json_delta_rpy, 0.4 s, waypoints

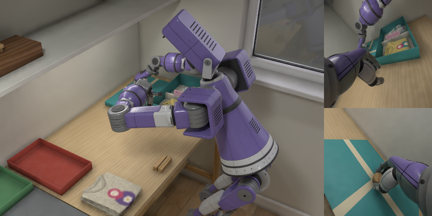R 674 -361 44, 2 0 -100, 92 39 2, 18, tips 15 32 123, 25 67 125, 5 63 124, -10 42 56. L 454 -97 143, 3 -6 -100, -41 91 -7, 30, tips 15 -24 124, 21 -69 125, 4 -70 126, -13 -70 122. Base. Camera -440 1374 1281, 41 -73 -55, -87 -49 0

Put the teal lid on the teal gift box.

{"right": {"position": {"x": -12.2, "y": -1.7, "z": 113.6}, "rotation": {"roll": 0.3, "pitch": 0.1, "yaw": 4.2}, "grip": 0.03, "thumb": {"thumb_x": 2.8, "thumb_y": 25.7, "thumb_z": -10.8}, "index": {"index_x": -4.0, "index_y": -16.0, "index_z": -5.0}, "middle": {"middle_x": 1.0, "middle_y": -13.0, "middle_z": -5.0}, "ring": {"ring_x": -1.0, "ring_y": 1.0, "ring_z": 0.0}}, "left": {"position": {"x": -0.2, "y": 0.1, "z": 0.1}, "thumb": {"thumb_x": 0.0, "thumb_y": -0.1, "thumb_z": 0.0}, "middle": {"middle_x": 0.0, "middle_y": -0.8, "middle_z": 0.0}, "ring": {"ring_x": -0.2, "ring_y": -0.3, "ring_z": 0.1}}}
